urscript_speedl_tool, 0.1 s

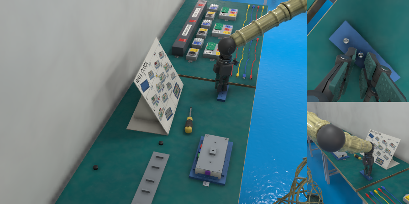R 349 1068 1630, -1 100 0, 21 0 -98, 17. Base. Camera 1105, 0 58 81, 100 0 0

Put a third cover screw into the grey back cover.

speedl(in_tool([0.000, 0.000, 0.000, 0.00, 0.00, 0.00]), a=5)
rq_move(252)
set_base([0.000, 0.000, 0.00])
